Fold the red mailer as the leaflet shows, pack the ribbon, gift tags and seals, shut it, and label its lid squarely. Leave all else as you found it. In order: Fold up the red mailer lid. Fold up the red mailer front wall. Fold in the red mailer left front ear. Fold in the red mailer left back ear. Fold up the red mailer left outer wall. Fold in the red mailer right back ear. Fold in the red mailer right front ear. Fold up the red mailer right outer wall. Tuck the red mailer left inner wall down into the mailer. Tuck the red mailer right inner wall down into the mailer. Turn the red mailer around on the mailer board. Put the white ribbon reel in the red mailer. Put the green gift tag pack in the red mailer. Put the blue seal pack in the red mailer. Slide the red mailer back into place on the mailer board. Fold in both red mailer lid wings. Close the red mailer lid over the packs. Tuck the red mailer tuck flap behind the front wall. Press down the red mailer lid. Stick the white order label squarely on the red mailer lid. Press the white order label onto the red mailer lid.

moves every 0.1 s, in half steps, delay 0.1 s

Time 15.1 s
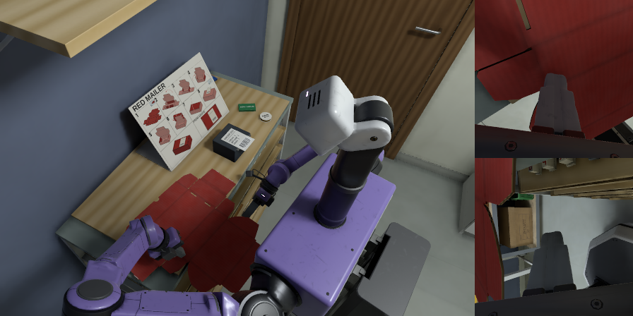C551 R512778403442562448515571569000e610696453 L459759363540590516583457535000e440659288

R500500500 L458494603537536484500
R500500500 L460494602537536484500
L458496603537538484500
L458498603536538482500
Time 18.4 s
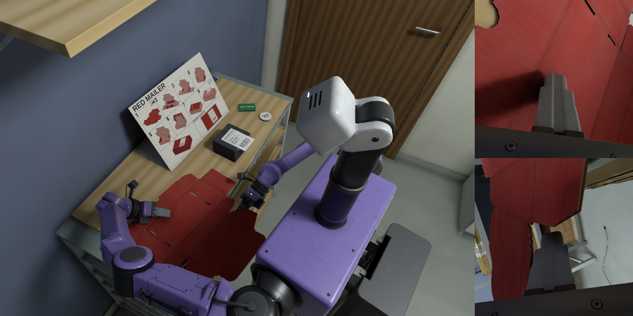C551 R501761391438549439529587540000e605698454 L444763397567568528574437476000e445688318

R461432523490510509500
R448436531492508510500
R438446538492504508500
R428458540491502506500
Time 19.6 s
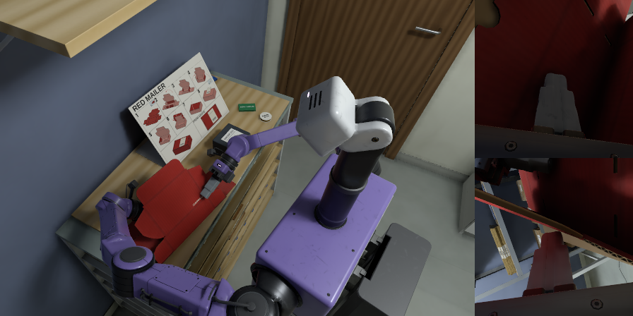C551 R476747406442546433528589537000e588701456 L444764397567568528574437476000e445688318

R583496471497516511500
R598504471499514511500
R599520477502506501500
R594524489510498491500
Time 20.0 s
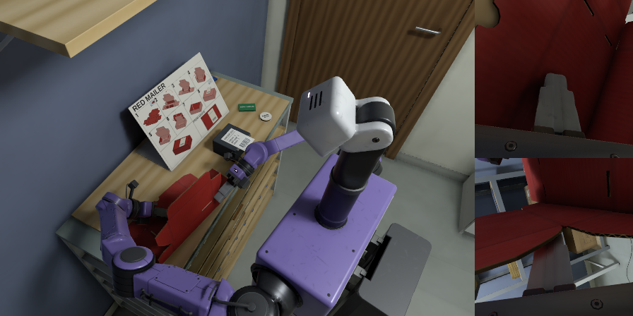C551 R492747401434543438526590534000e604696455 L444764397567569528574437476000e445689318

R588502518
R576472550506500490500 L500516500
R535452584501520481500 L498502501
R489450603501542466500 L496486501497498503500
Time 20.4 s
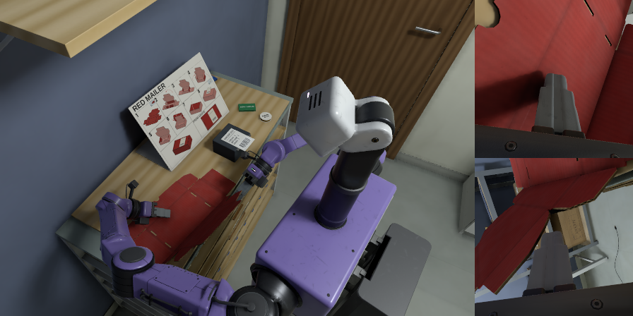C551 R505745406436550441533587538000e616686453 L444764397567569528574437476000e445688318

R439462602501556456500 L503484495486476502500
R411476591500564454500 L509488487476452502500e472448435
R388494568502566454500e399534532 L521494478468432503500e469440424
R373508551502568454500e361544532 L525498477465426501500e477436430
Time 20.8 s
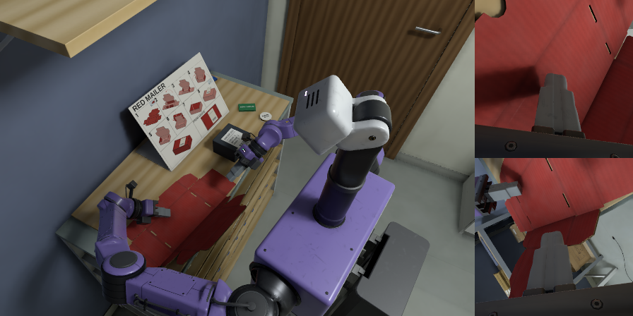C551 R495740421435564460561576523000e614684454 L445762396561572532577437495000e442684312

R361520532504570453500e326548523 L525500479465422501500e489434445
R356528521504570453500 L523502479465422501500
R357534508504568453500 L523502479465422501500
R359538499504568455500 L523502477465424499500
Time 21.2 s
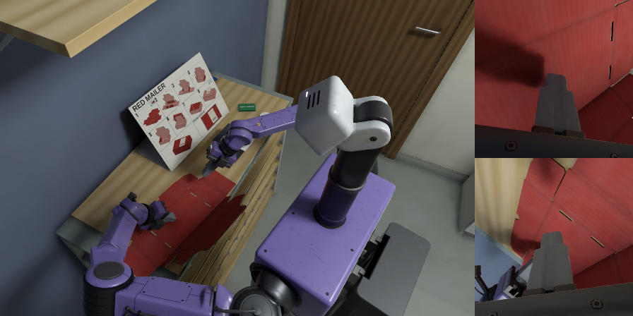C551 R469744427447584488585553491000e578692458 L450762392540582541567443547000e439669301

R360538497504566455500 L518510483475444499500
R362538494502566456500 L509520489485470500500
R379538496503560458500 L503528497
R399538494502552462500 L498528501
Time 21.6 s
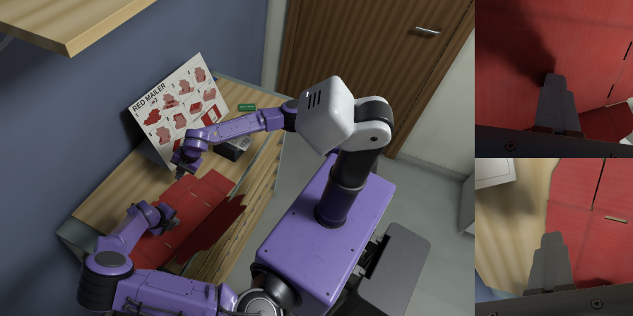C551 R445750427469595505586530458000e543691445 L452765390530587540553450568000e440663304

R419540493502546468500 L498524501
R440550494502532479500 L498524501
R457568493501518487500
R474562497
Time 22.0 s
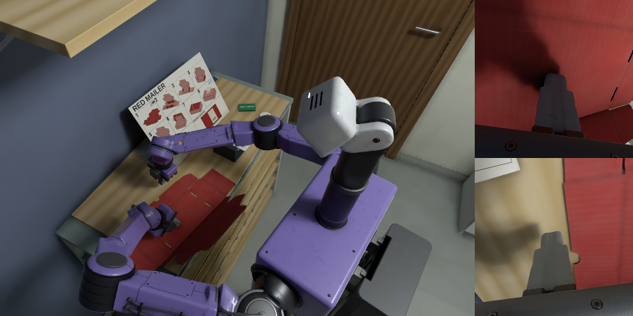C551 R434758426486598511578518440000e524691425 L452765390530586540553449568000e440664304

hold
R494516500500500500500
hold
hold
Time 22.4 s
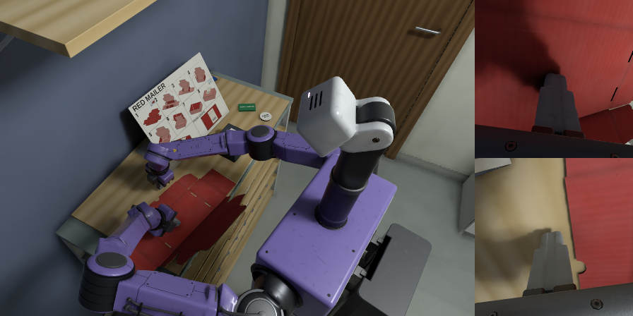C551 R433762426486598511578517440000e522692421 L452765390531586540553449568000e440664304

hold
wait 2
R495506504
hold
hold
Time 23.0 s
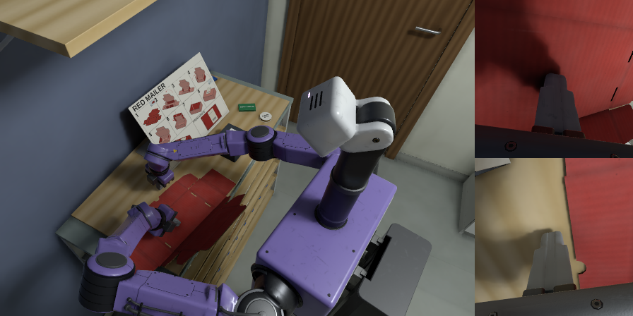C551 R433763426486598511578518440000e522693420 L452765390531586540553449568000e440664304

hold
R499516498
R501526496
R504528493
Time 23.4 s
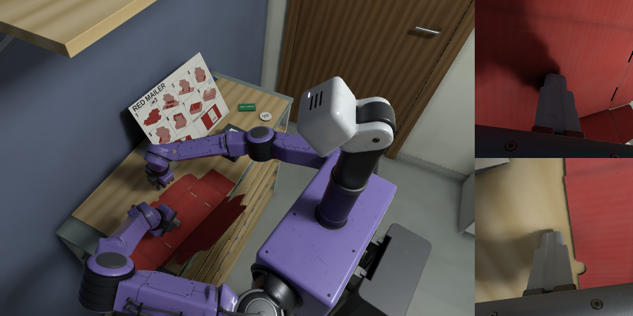C551 R433764425486598511578517440000e522694420 L452765390531586540553449568000e440664304

R507518494
R509510494
R511506493
hold
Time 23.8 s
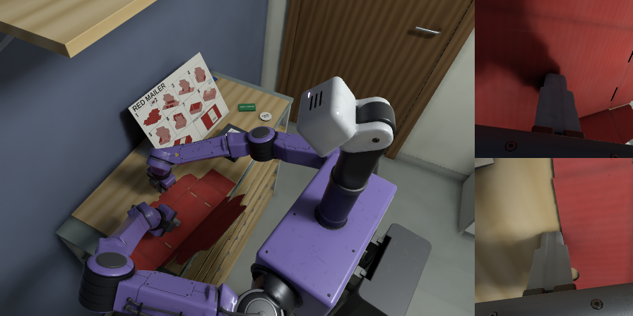C551 R434766424486598511578518440000e523694421 L452765390531586540553449568000e440664304

R503504497
R503500497
R503494497
R503484497
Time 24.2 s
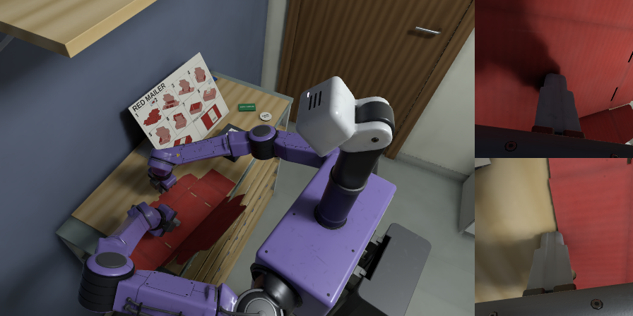C551 R435765423485598511578518440000e524694423 L452765390531586540553449568000e440664304

R505478496
R507470494
R510466491
R515464488
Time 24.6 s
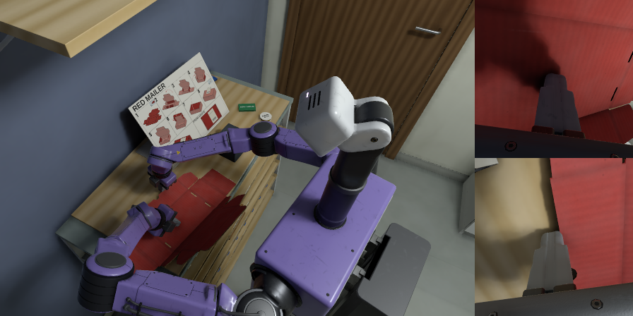C551 R435762423485598511578519440000e525693425 L452765390531586540553449568000e440664304

R521464484
R526470481
R531476477
R534486474
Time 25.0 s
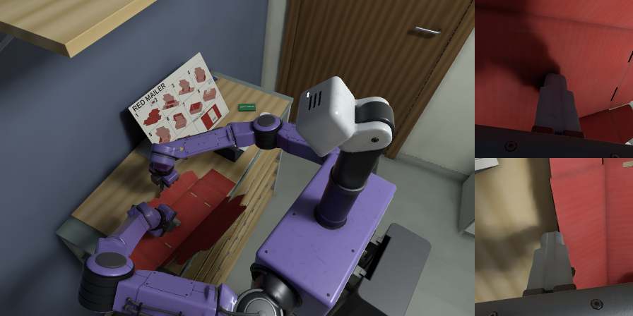C551 R439755420485598512578519440000e528689431 L452765390531586540553449568000e440664304

R540494471
R543504468
R546514465
R548526464
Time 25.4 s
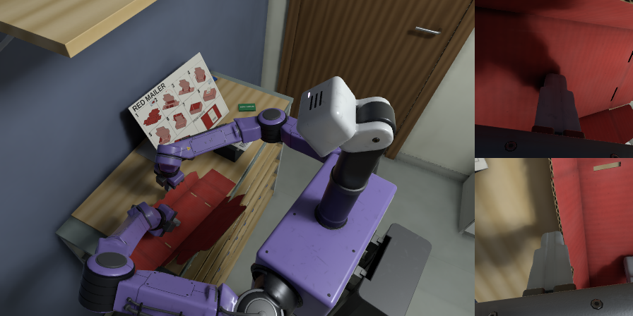C551 R446752415485598512578519440000e532688436 L452765390531586540553449568000e440664304

R541526468
R534526474
R529528478
R517524487
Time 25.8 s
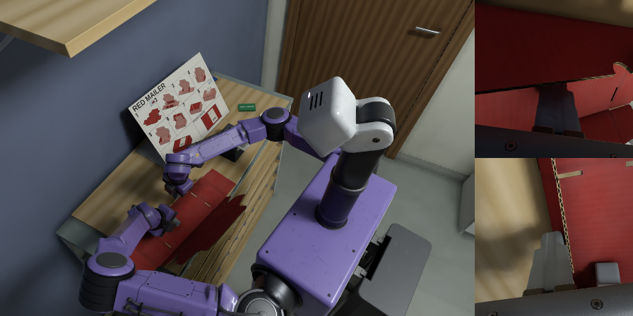C551 R452755411485598511578518440000e535690438 L452765390531586540553449568000e440664304

R505516496
R486498510
R469486523
R454484535
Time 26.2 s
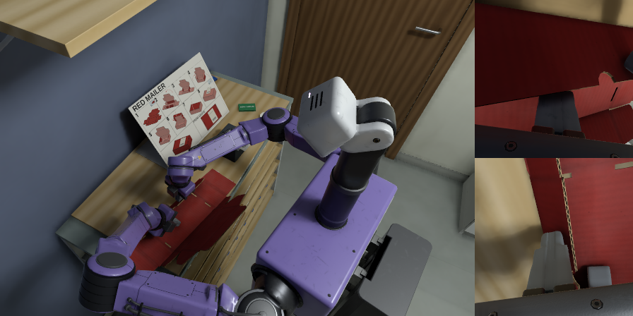C551 R452755410486598511578518440000e535690439 L452765390530586540553449568000e440664304

R450492545498500499500
R459510569481500493500
R476526596465500487500
R506538614452500484500
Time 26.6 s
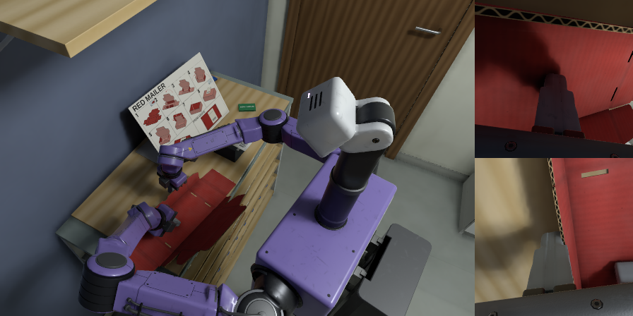C551 R445755421490599502578510438000e532690436 L452765390531586541553449568000e440664304

R535542613448500483500
R555542597452500484500
R560540577459500486500
R550530540473500491500
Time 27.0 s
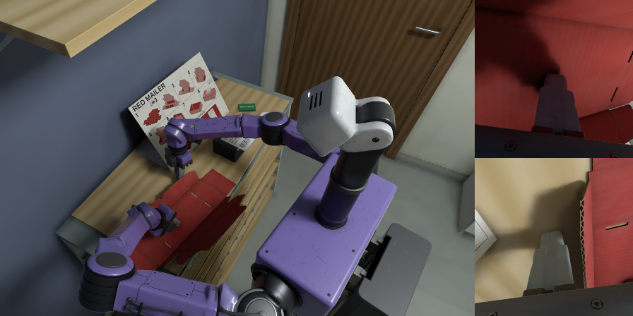C551 R453762438499597474578484439000e534694437 L452765390531586540553449568000e440664304

R537518506
R525504485
R524494481
R528490480
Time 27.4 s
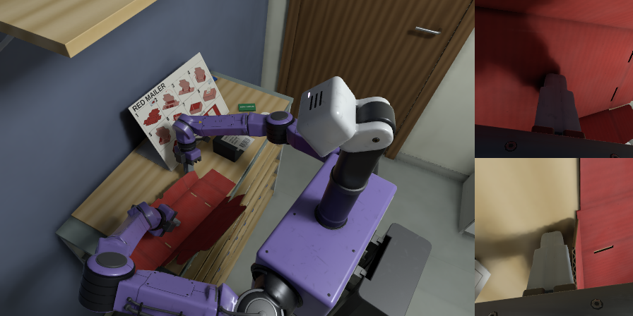C551 R460763437500595468578480440000e540695441 L452765390531586540553449568000e440664304

R535490478
R538492471
R534494464
R525496454e531512514
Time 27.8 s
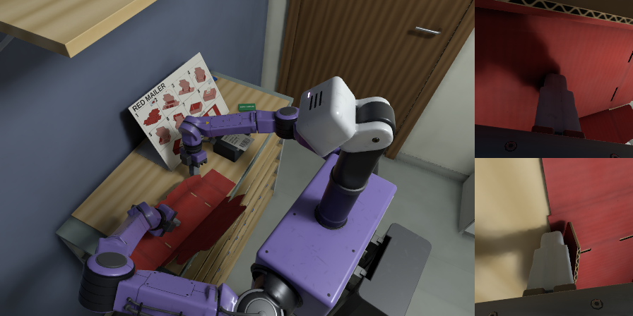C551 R466761432500595469578480440000e548696447 L452765390531586540553449568000e440664304

R513494449
R498492447
R484488448
R473488454
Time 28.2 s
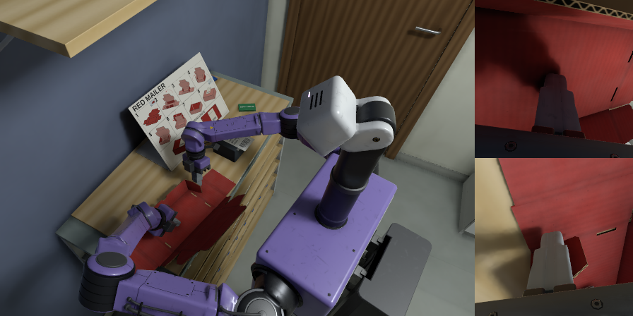C551 R467760423500595468578480440000e549697447 L452765390531586540553449568000e440664304

R467488461
R462494473
R461498479
R470498488
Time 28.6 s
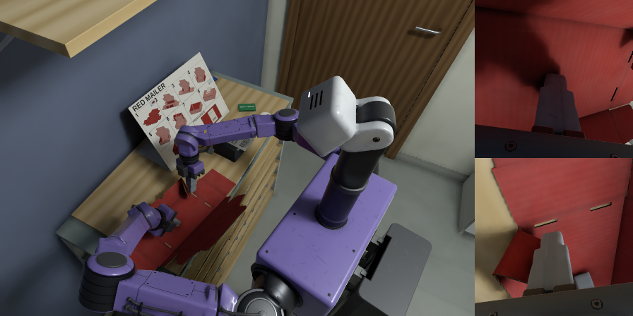C551 R462758418501595468578479440000e544696444 L452765390531586540553449568000e440664304

R483492498
R505470517
R520450536
R530440550
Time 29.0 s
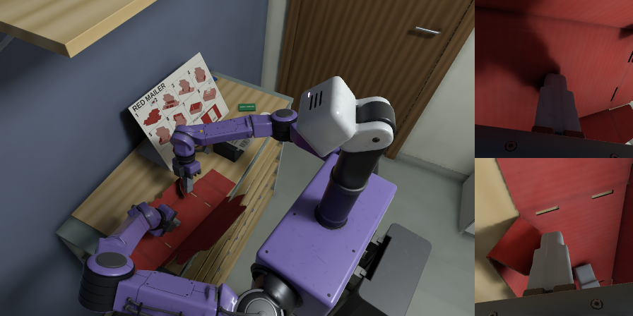C551 R461755418501595468578479440000e542695443 L452765390531586540553449568000e440664304

R530448550
R518466536
R508486521
hold
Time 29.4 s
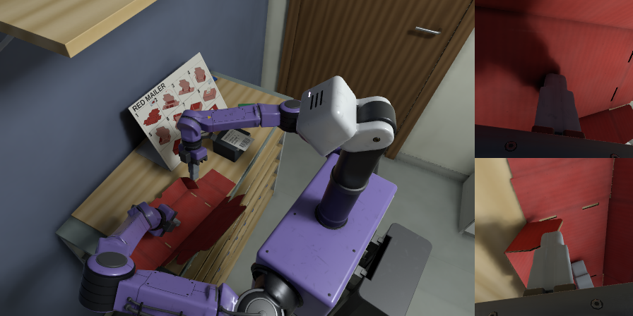C551 R466746425500595468578480440000e549690449 L452765390531586540553449568000e440664304

hold
hold
hold
R522502496502476516500
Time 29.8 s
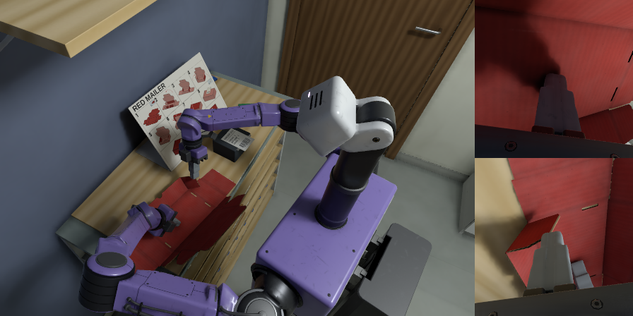C551 R466746425501595468578480440000e549690449 L452765390531586540553449568000e440664304

R545502492505452532500
R567504488508434543500
R571506487506428546500
R571510487506428546500
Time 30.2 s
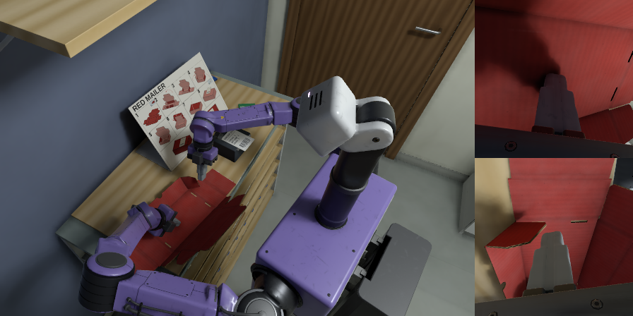C551 R476746423490595471595501468000e563691456 L452765390531586540553449568000e440664304

R570516489506428546500
R570522491508428545500e609512514
R571526493508428545500
R569528494508428545500
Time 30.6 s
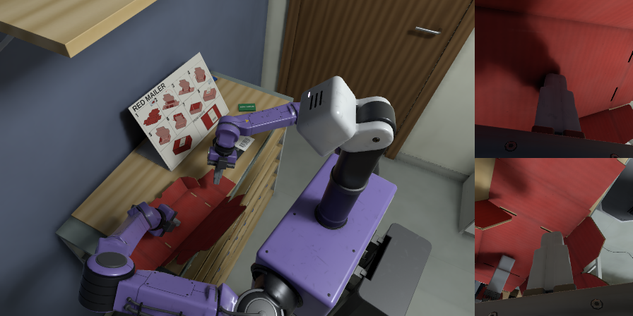C551 R489749421476592468595528511000e582693458 L452765390531586540553449568000e440664304

R567528496506428544500
R567530494506428546500
R561530489506430544500
R548538472507438540500
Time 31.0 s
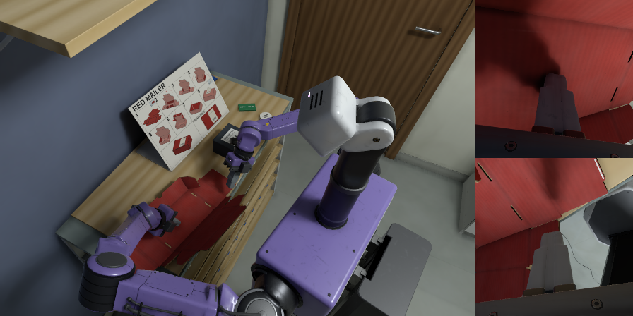C551 R499753420468587462575548546000e596692458 L452765390531586540553449568000e440664304

R530546450504452530500
R505554428503470518500
R483554422
R463542450
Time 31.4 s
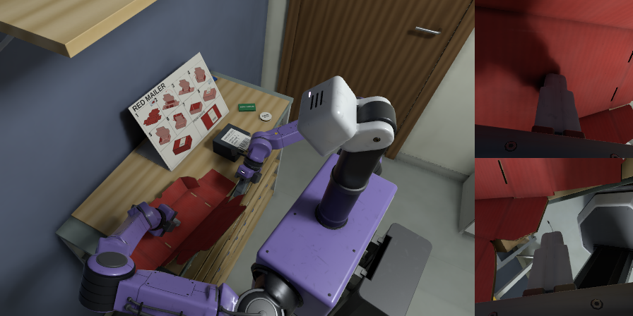C551 R504761409465582455550557565000e601694456 L452765390530586540553449568000e440664304

R452522490500500500500e460532498
R452498521
R457482531
R460480536
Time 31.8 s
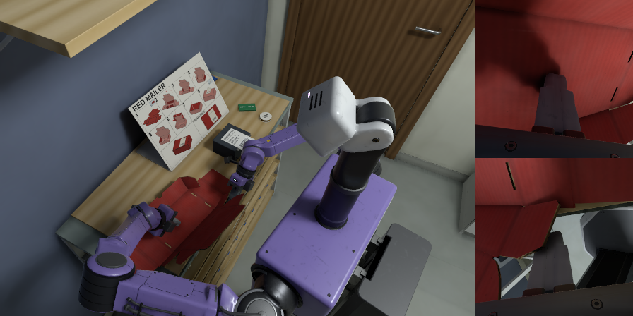C551 R497763408465582455550557565000e594698456 L452765390531586540553449568000e440664304

R455486539
R448494539
R442498532
R436498515
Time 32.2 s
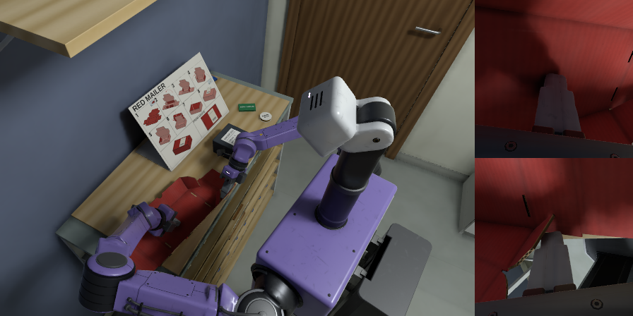C551 R489760414465582455550557565000e589698457 L452765390531586540553449568000e440664304

R435496499
R441490481
R451484466
R464484460
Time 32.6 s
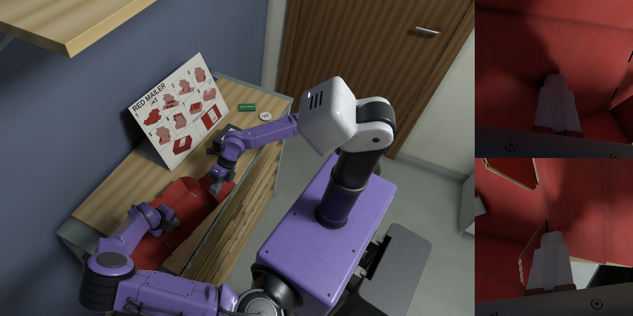C551 R480759412465582455550557565000e579700456 L452765390531586540553449568000e440664304

R474488459
R483496461
R488500462
R491500475
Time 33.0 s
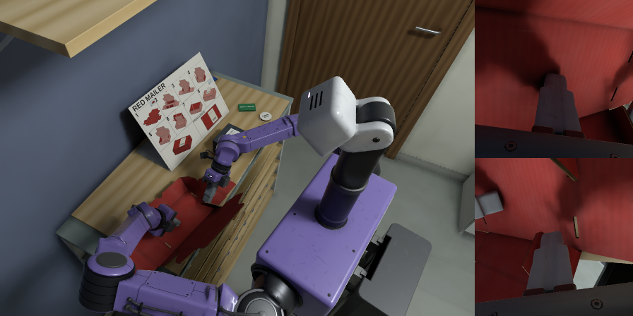C551 R477757406465582455550557565000e576700456 L452765390531586540553449568000e440664304

R498494494
R509474526
R522454556
R531440575e554468516
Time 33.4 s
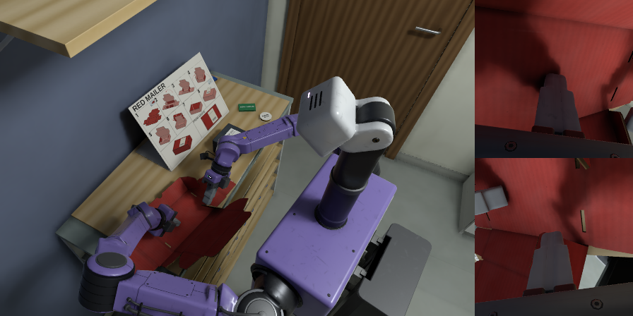C551 R478753407464582455550557565000e577698457 L452765390531586540553449568000e440664304

R537442583501500498500
R544466594517500485500
R549492603536500472500
R547520612549500460500
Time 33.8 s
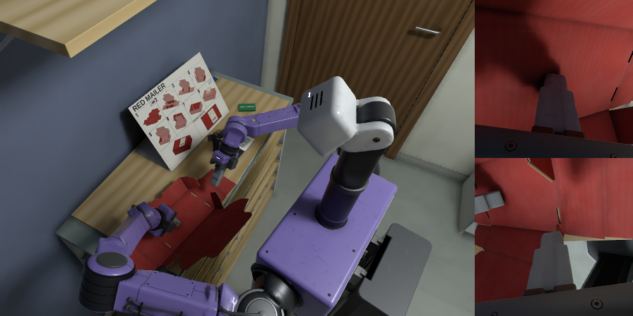C551 R486746422470587462553549569000e585691459 L452765390530586540553449568000e440664304

R539538614556500456500
R532556609556500456500
R525570599551500459500
R516578572536500472500
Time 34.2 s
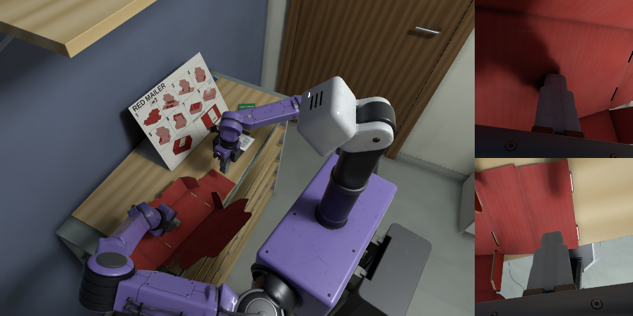C551 R493753440493599492561511578000e578685460 L452765390531586540553449568000e440664304

R508576543
R501556520
hold
R497510505502500499500
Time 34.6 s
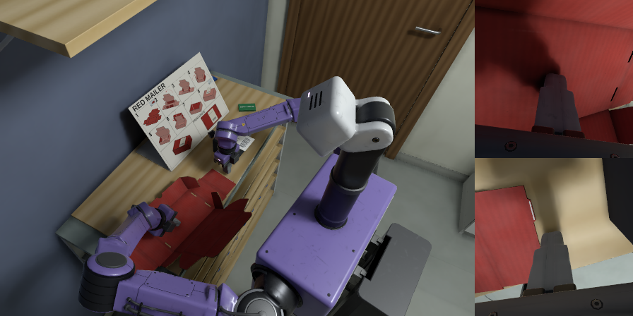C551 R495763445500600500561501579000e575687459 L452765390531586540553449568000e440664304

hold
hold
hold
hold
R491514496e497514497
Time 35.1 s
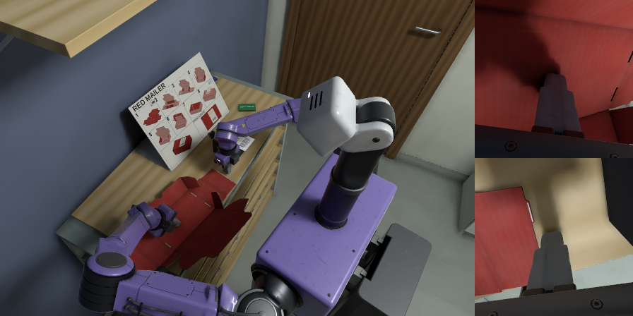C551 R495763445500600500561500579000e575687459 L452765390531586540553449568000e440664304

R487524491
R487526489
R487520491
R488510493
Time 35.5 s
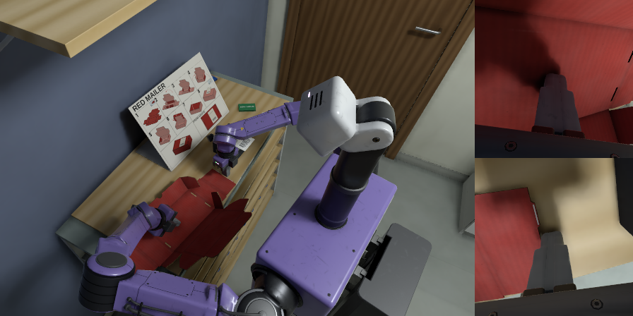C551 R494766444500600500561500579000e573690458 L452765390531586540553449568000e440664304

R490506492
R490502492
R490494492
R490484492
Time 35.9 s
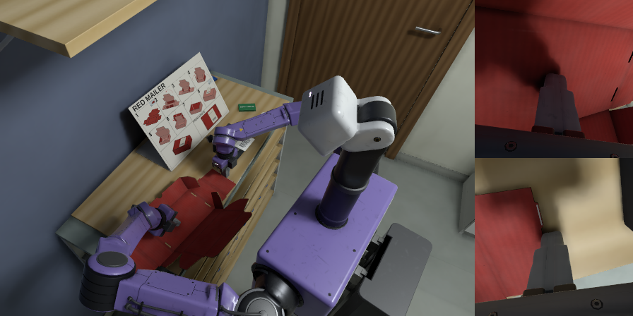C551 R493766443500600501562499579000e572690458 L452765390530586540553450568000e440664304

R490474492
R487466489
R486464487
R483462484
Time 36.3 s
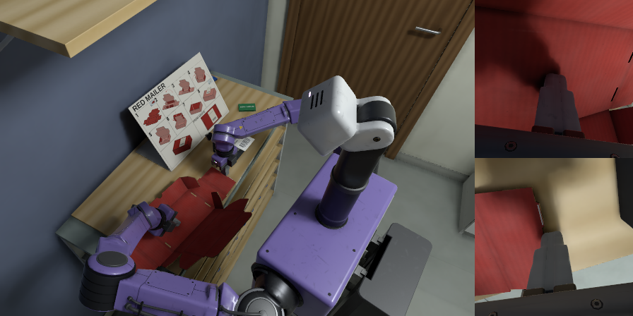C551 R493761442500600501561499579000e572688459 L452765390530586540553450568000e440664304

R480462481496500501500
R474464474491500505500
R468470465486500510500
R461480455479500516500
